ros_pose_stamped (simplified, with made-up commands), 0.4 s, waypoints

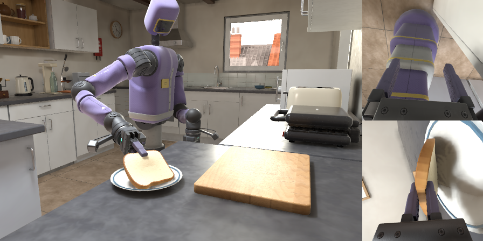R 278 -511 490, 83 -44 -35, -31 17 -94, 10. L 224 -31 341, 0 0 -100, 0 -100 0, 68. Camera 650 -1074 708, -41 89 -18, 91 42 0
right_pose: {position: {x: 0.2779, y: -0.5108, z: 0.4898}, orientation: {x: -0.423, y: 0.705, z: -0.487, w: 0.296}}
right_gripper: {position: 0.0103}
left_pose: {position: {x: 0.2244, y: -0.0311, z: 0.3412}, orientation: {x: -1.000, y: 0.000, z: 0.001, w: 0.001}}
left_gripper: {position: 0.0680}

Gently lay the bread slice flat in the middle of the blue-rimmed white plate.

right_pose: {position: {x: 0.2640, y: -0.5033, z: 0.4609}, orientation: {x: -0.450, y: 0.747, z: -0.419, w: 0.250}}
right_gripper: {position: 0.0100}
left_pose: {position: {x: 0.2241, y: -0.0314, z: 0.3413}, orientation: {x: -1.000, y: 0.000, z: 0.001, w: 0.001}}
